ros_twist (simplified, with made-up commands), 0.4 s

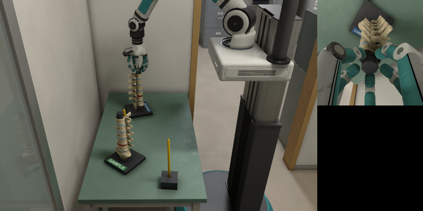R 520 -261 1019, 0 -1 -100, -3 -100 1, 35, tips 0 -26 147, 25 -8 146, 15 21 147, -16 21 147, -24 -8 147. Base. Camera 396 1250 1679, 1 -86 -51, -100 -1 0

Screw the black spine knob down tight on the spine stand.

twist: {linear: {x: -0.001, y: 0.000, z: -0.002}, angular: {x: 0.00, y: 0.03, z: 1.97}}
gripper: {position: 0.036}
thumb: {thumb_x: 0.000, thumb_y: 0.000, thumb_z: 0.000}
index: {index_x: 0.000, index_y: 0.000, index_z: 0.000}
middle: {middle_x: 0.000, middle_y: 0.000, middle_z: 0.000}
ring: {ring_x: 0.000, ring_y: 0.000, ring_z: 0.000}
little: {little_x: 0.000, little_y: 0.000, little_z: 0.000}
cmd_vel: {linear: {x: 0.000, y: 0.000}, angular: {z: 0.000}}
